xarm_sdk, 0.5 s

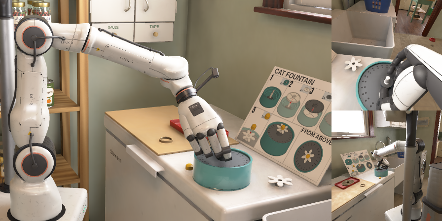R 611 0 71, 43 9 -90, 21 -98 1, 25, tips 23 34 155, 23 99 158, 9 61 102, -14 57 88, -31 56 81. Base. Camera 441 -1340 596, 0 96 -28, 100 2 4
arm.set_servo_cartesian([611.4, -0.2, 70.6, 179.7, -26.1, 12.2])
arm.set_gripper_position(154)
arm.move_thumb(23.5, 34.1, 155.5)
arm.move_index(23.4, 99.0, 157.8)
arm.move_middle(9.1, 61.2, 101.8)
arm.move_ring(-14.2, 57.2, 88.1)
arm.move_little(-31.1, 56.5, 80.7)
base.move(0.0, 0.0, 0.0)

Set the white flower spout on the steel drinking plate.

arm.set_servo_cartesian([663.1, -11.1, 113.9, 179.6, -17.9, 14.5])
arm.set_gripper_position(218)
arm.move_thumb(19.6, 27.4, 163.4)
arm.move_index(21.6, 106.5, 165.8)
arm.move_middle(9.1, 62.1, 104.4)
arm.move_ring(-14.2, 57.0, 93.7)
arm.move_little(-30.6, 55.5, 84.3)
